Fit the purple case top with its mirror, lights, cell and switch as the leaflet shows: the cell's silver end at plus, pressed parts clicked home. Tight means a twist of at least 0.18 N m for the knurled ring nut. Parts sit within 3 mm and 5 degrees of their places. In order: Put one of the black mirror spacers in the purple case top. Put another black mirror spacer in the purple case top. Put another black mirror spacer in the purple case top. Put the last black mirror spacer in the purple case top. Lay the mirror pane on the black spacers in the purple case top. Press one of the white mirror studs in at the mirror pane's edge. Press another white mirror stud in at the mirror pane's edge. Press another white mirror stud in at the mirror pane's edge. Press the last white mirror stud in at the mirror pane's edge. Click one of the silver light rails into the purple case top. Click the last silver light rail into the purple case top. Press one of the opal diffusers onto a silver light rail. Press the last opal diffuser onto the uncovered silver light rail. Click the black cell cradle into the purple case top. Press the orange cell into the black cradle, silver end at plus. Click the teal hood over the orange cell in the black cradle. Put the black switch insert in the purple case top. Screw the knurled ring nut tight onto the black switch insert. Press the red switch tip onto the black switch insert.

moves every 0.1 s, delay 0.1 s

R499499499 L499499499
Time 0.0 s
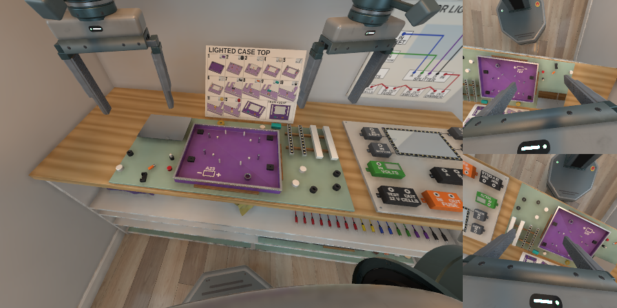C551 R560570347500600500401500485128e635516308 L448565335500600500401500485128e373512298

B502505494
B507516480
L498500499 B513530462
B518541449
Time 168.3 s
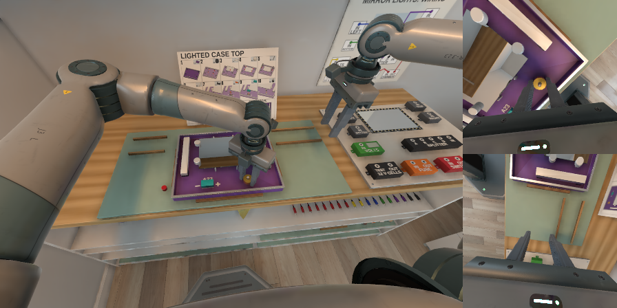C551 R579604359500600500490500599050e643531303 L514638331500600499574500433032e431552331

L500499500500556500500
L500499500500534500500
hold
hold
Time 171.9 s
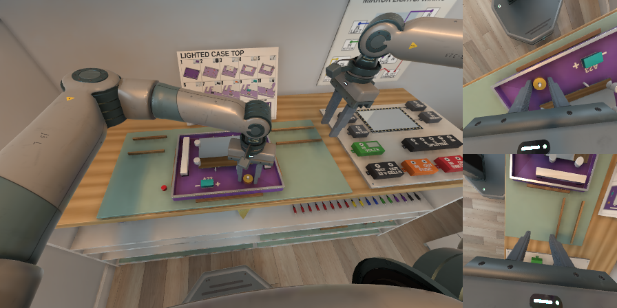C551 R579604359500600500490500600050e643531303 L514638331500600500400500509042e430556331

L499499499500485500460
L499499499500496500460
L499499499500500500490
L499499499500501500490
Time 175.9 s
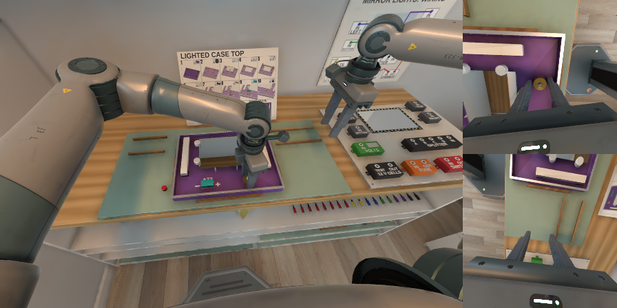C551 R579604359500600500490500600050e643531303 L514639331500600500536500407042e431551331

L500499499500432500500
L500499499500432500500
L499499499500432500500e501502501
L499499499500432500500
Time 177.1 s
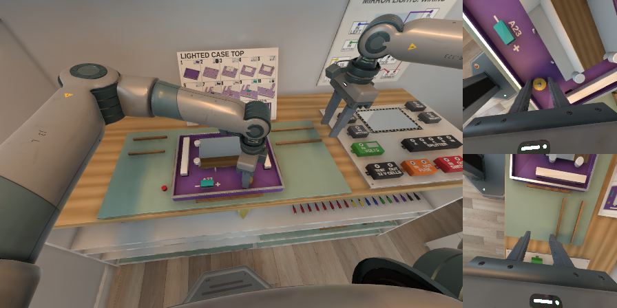C551 R579604359500600500490500600050e643531303 L514639331500600500521500598042e430554331

L499499499500432500500
L499499499500432500500
L500499498500432500500e501503500
L499499499500432500500
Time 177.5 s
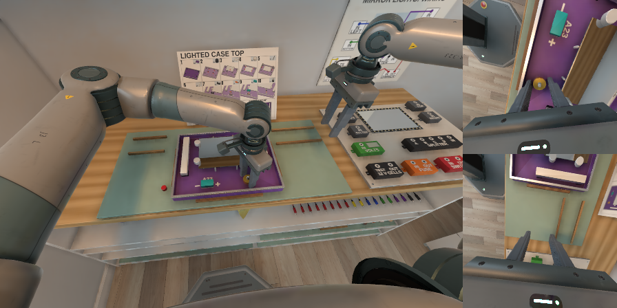C551 R579604359500600500490500600050e643531303 L514638331500600500440500580042e430555331

L499499499500432500500
L499500499500432500500
L500500499500442500500
L500499499500465500500
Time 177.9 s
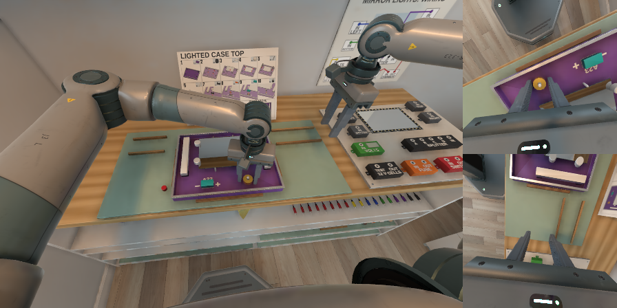C551 R579604359500600500490500600050e643531303 L514639331500600500402500518042e430557331

L499499499500485500460
L499499499500497500460
L499499499500500500465
hold
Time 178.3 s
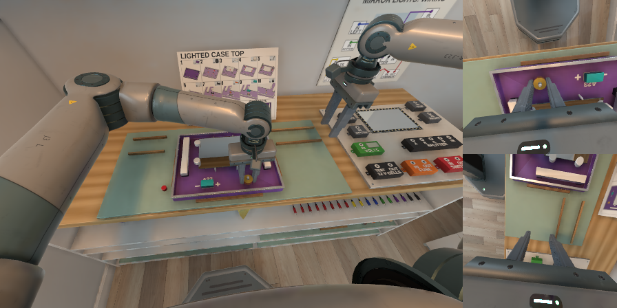C551 R579604359500600500490500600050e643531303 L514639331500600500401500487032e430558331

L499499499500511500500e500497500
L499499499500532500500
L499499499500552500500
L499499499500563500500
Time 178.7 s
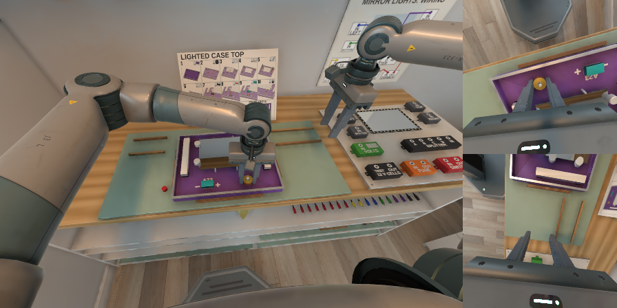C551 R579605359500600500490500599050e643531303 L514640331500600500401500510032e430558331

L499499499500566500500e501494501
L499499499500566500500
L499499499500566500500
L499499499500566500500e500496500
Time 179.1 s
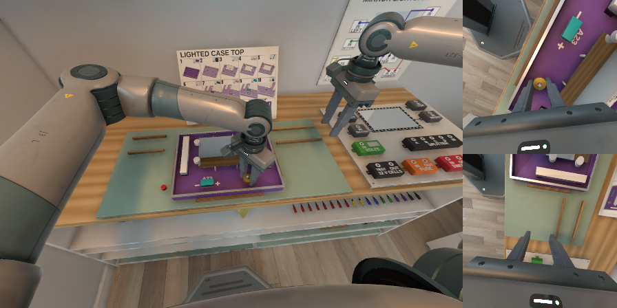C551 R579603359500600500490500600050e643531303 L514637331500600500432500573032e431554331

L498499499500567500500
L498499499500567500500
L498499499500566500500
L498499499500566500500e501495501
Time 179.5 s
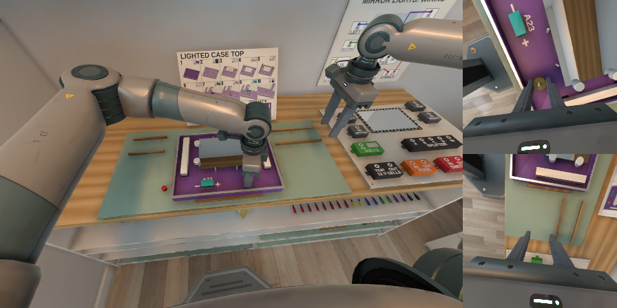C551 R579604359500600500490500599050e643531303 L514639331500600500519500598032e431554331

L498499500500566500500
L498499500500567500500
L498499500500566500500
L499499500500566500500e502497501
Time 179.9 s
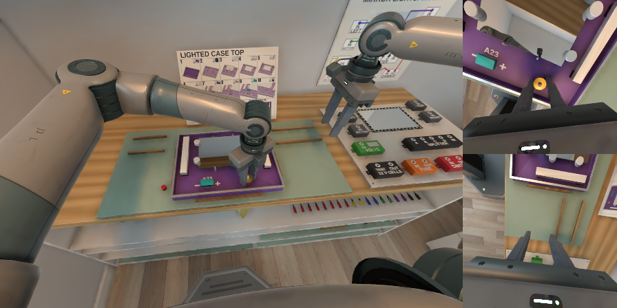C551 R579603359500600500490500600050e643531303 L514638331500600500579500561032e431552331

L499499500500566500500
L499499500500567500500
L499499500500567500500
L499499500500554500500
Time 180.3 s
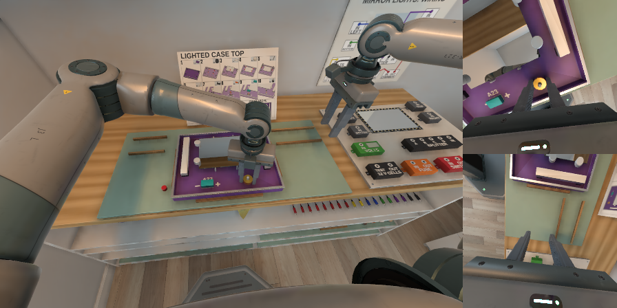C551 R579604359500600500490500600050e643531303 L514639331500600500598500482032e431552331

L499499500500531500500
L499499500500512500500
hold
hold
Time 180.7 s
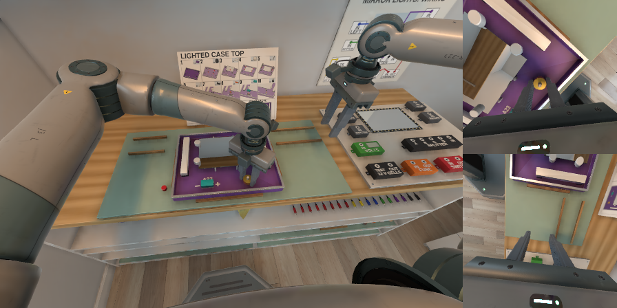C551 R579604359500600500490500600050e643531303 L514639331500600500579500439032e431552331

hold
L499499500501505500500e501497500
L499499500501508500500
L499499500500507500500
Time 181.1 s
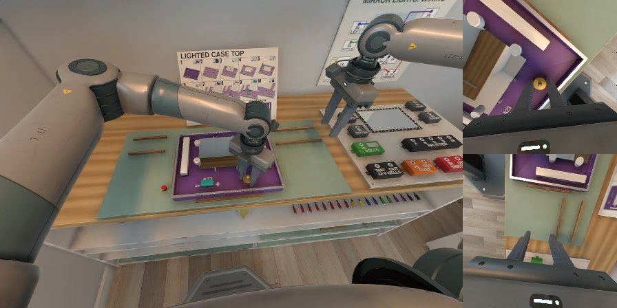C551 R579604359500600500490500600050e643531303 L514639331500600499578500437032e431552331

L499499500500504500500
hold
hold
hold
L499499500501500500511
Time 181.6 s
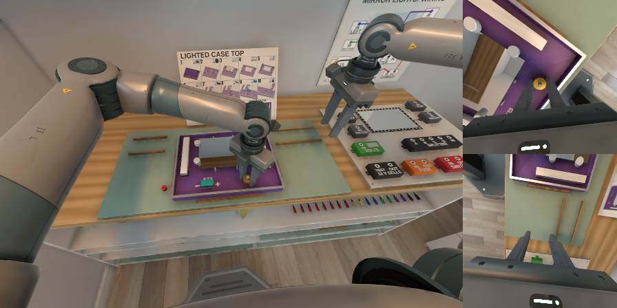C551 R579604359500600500490500600050e643531303 L514639331500600499574500432032e431551331

hold
hold
hold
L500492499
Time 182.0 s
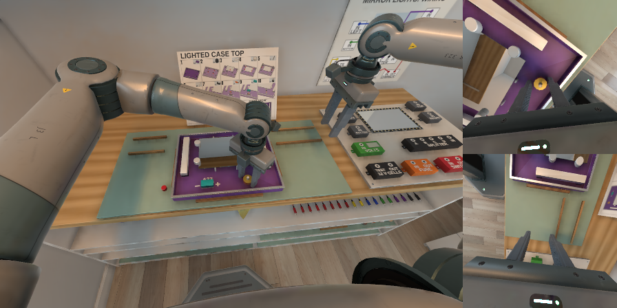C551 R579604359500600500490500600050e643531303 L514639331500600500574500432043e431551331

L500479499
L493469498500494500491
L481466497500483500500
L466472496500468500500e467480495
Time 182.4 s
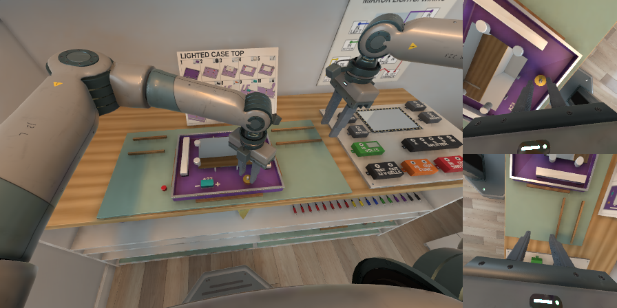C551 R579604359500600500490500600050e643531303 L513633331500600500575500434034e430547331

L453484495500456500500e456486492
L445494494500448500500e449491489
L441500493499445500500e446498486
L441500494499443500500e445498483
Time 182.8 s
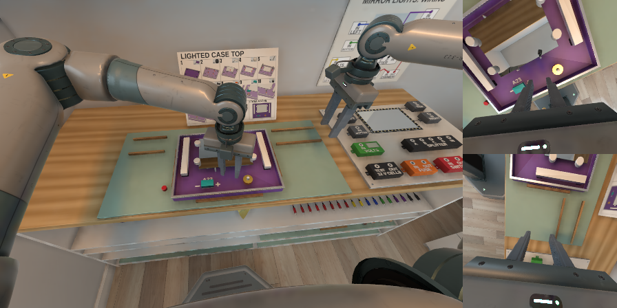C551 R579605359500600500490500599050e643531303 L499626330500600501597500476034e415542328

L441500494499443500500e446499480
L442500494500443500500e447499477
L441500493500444501500e447499474
L441500493500444501500e448499471
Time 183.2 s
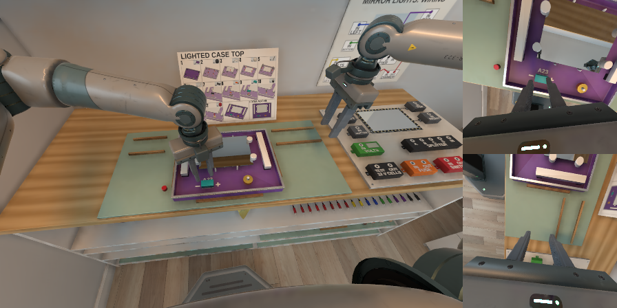C551 R580605359500600500490500600050e644531303 L475627328501600500584499554034e395541321

L441500493499444500500e448499467
L442501494499443500500e450502465
L441503494499444501500
L450513495500453501500
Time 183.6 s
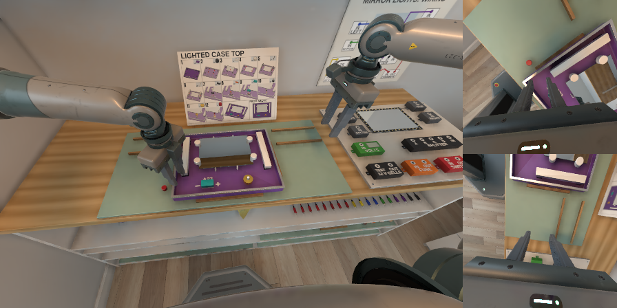C551 R580604359500600500490500600050e644531303 L454627326501600500529500596034e375540309

L467529496500468501500
L483537497500483501500
L493535498
L498524499500498500500
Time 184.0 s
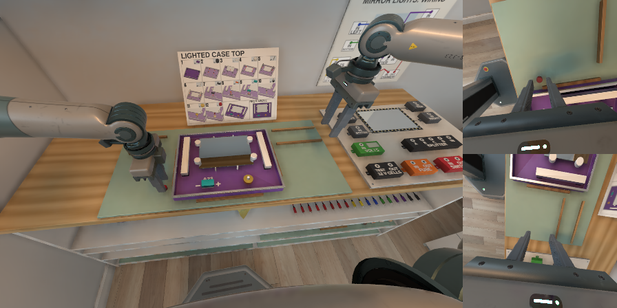C551 R580604359500600500490500600050e644531303 L443637325500600500491500600034e365546301

hold
L500503499
hold
hold
hold
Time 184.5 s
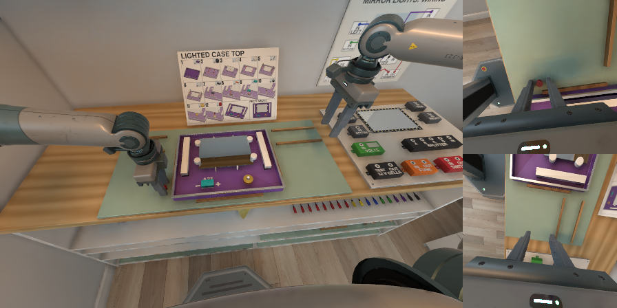C551 R580604359500600500490500600050e644531303 L442641325500600500490500600034e364551301

L500499498
L500499498500500500466
hold
hold
hold
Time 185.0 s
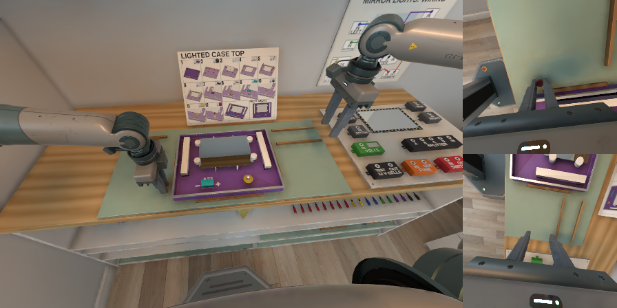C551 R580604359500600500490500600050e644531303 L443641325500600500490500600017e364551301

L500498499
L500487499
L500475499e500481499
L505463499e503474501
L514461500
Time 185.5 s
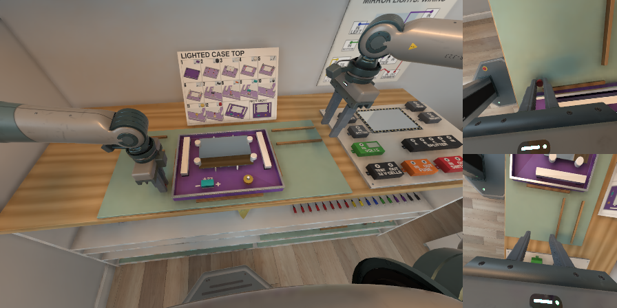C551 R580604359500600500490500600050e644531303 L443638325500600500490500600017e364548300

L531471502
L547484504
L558495505
L562499505
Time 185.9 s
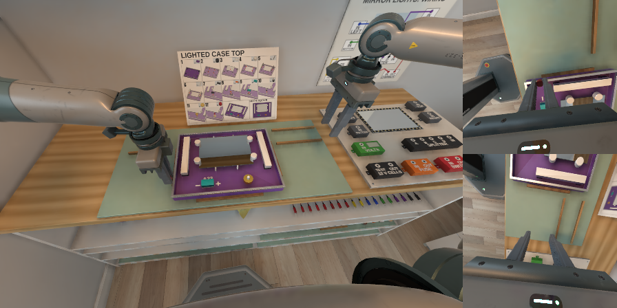C551 R580604359500600500490500600050e644531303 L452626326500600500490500600017e372540307

L562500504e556501535
L562500504e559501532
L561500504e560502528
L561501504e559503524
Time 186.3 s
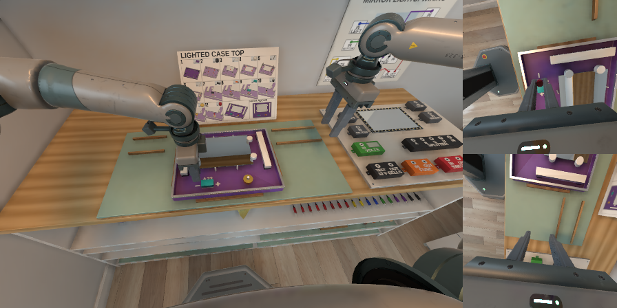C551 R580604359500600500490500600050e644531303 L475627328499600499490501599017e393541320

L561501505
L561500505
L560499505
L556500504
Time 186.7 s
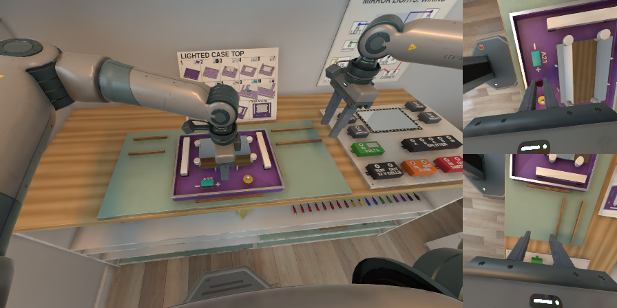C551 R580605359500600500490500600050e644531303 L497628330499600499490501600017e415542328

L541506502
L524512501
L509510500
hold
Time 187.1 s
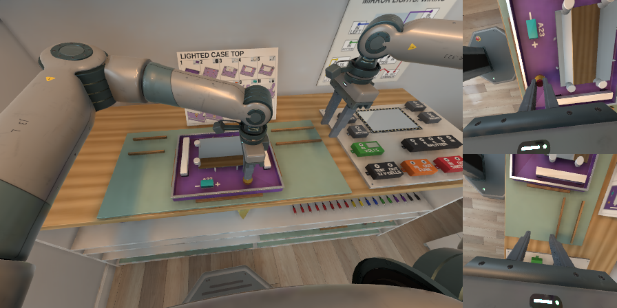C551 R579605359500600500490500600050e643531303 L513630331500600499490501599017e430545331

L499501499
hold
hold
hold
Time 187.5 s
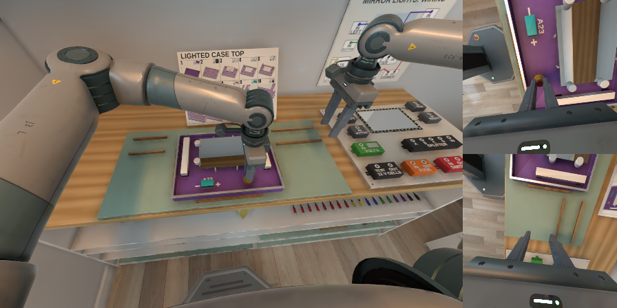C551 R579604359500600500490500599050e643531303 L514631331500600500490500599017e431546331

hold
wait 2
L499503498
L499507498
L499510498
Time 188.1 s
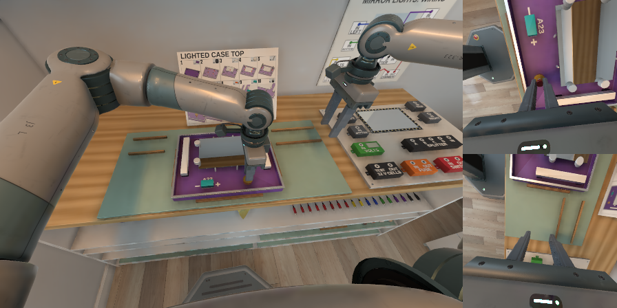C551 R579604359500600500490500600050e643531303 L514632331500600500490500600017e431546331

L500510498
L500507499
L500506499
hold
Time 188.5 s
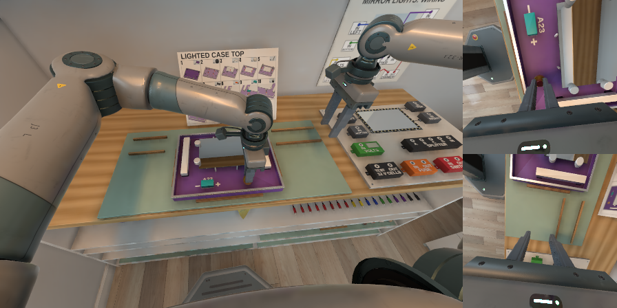C551 R579604359500600500490500600050e644531303 L514634331500600500490500600017e431548331

hold
hold
L500502499500500500510
hold
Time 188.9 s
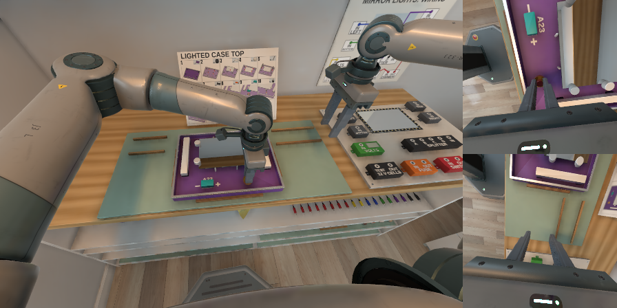C551 R579604359500600500490500600050e643531303 L514635331500600500490500600017e431549331

L500501499
hold
L499497498
L499493498
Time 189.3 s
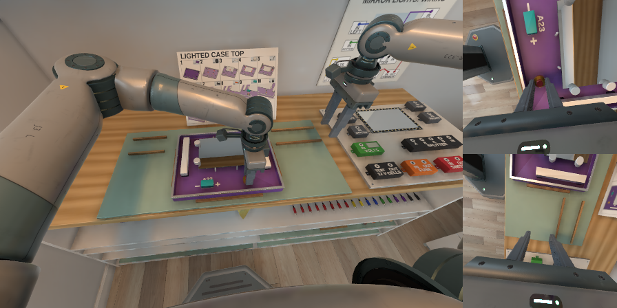C551 R579604359500600500490500600050e643531303 L514636331500600499490501600027e431549331

L499489499e501492500
Re499501502 L500486499e500489499
L500486499
L499491498
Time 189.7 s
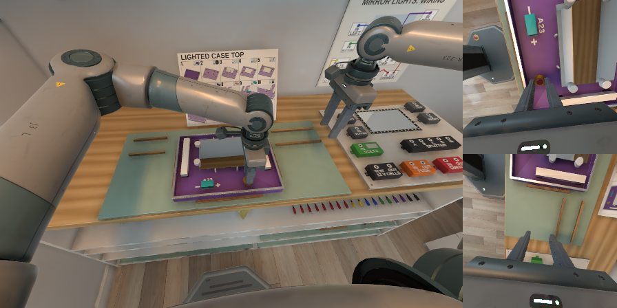C551 R579605359500600500490500599050e643531303 L514633331500600500490500599027e431547331

L499494499
hold
hold
L500499499501500500473
hold
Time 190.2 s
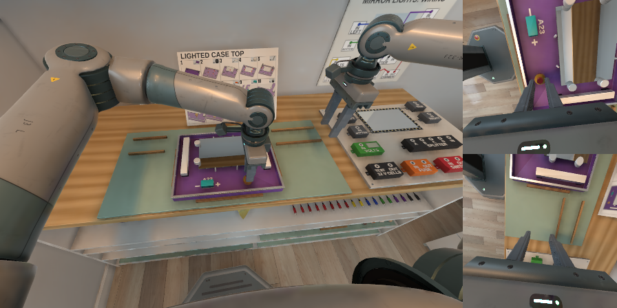C551 R579604359500600500490500600050e643531303 L514630331500600500490500600027e431545331

hold
hold
L499501499
L499505499
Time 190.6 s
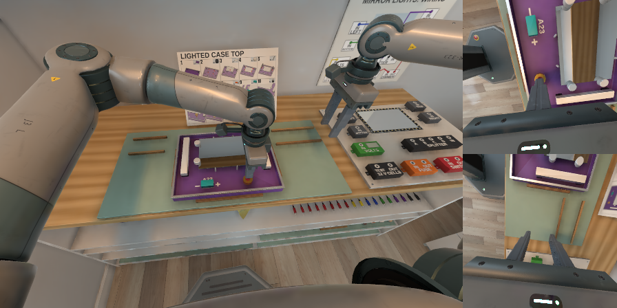C551 R579604359500600500490500600050e643531303 L514630331500600500490500600000e431545331

L499509499
L499510499
L499508499
hold
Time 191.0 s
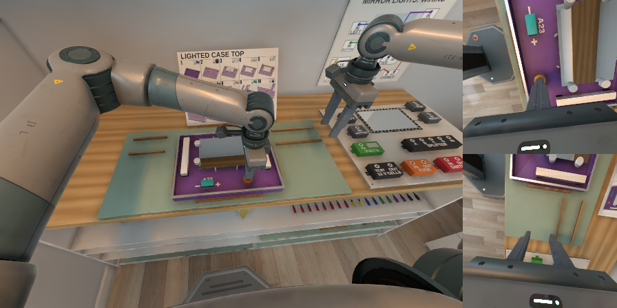C551 R579604359500600500490500600050e644531303 L514632331500600501490499600000e432546331

hold
hold
L499494499
L497479499499500500540
L488462501500500499540
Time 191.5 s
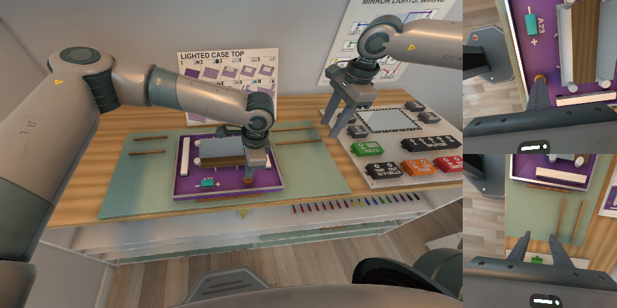C551 R579605359500600500490500600050e643531303 L514632331500600500490500600000e432546331

L476451503500500499535
L463450506e464469491
L456452508e458469488
L452454509
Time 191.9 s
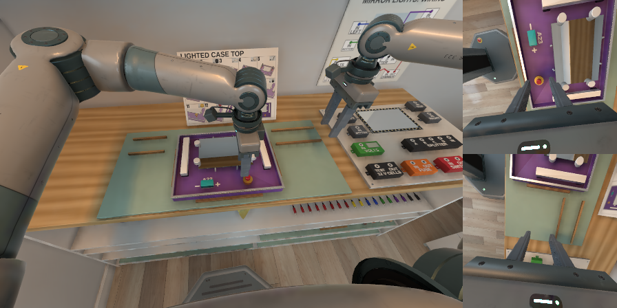C551 R579604359500600500490500599050e643531303 L507617333501600500490500600050e423537329

L453455508
L459461507500500501500
L468469505
L480481503
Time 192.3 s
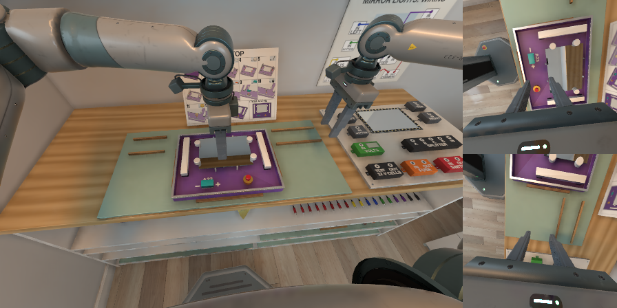C551 R580604359500600500490500600050e644531303 L491601336501600500490500600050e407527323

hold
hold
hold
hold
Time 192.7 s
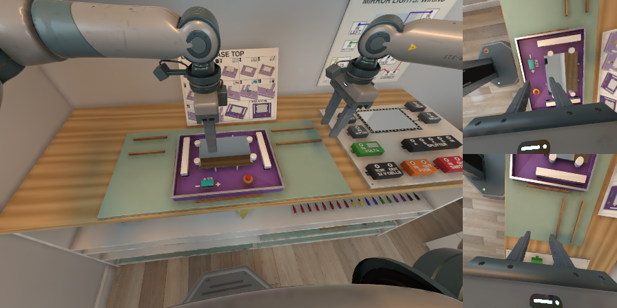C551 R580605359500600500490500600050e644531303 L486597337500600500490500600050e403525321

hold
hold
hold
hold
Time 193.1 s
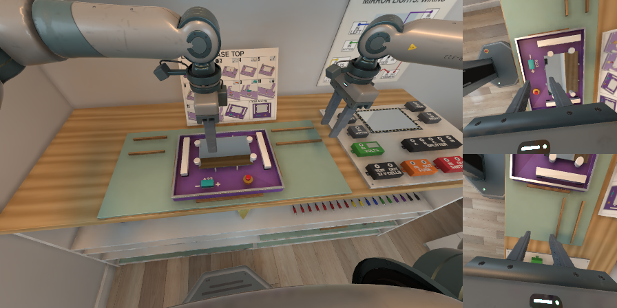C551 R580605359500600500490500600050e644531303 L486597337500600500490500600050e403525321

hold
hold
hold
hold
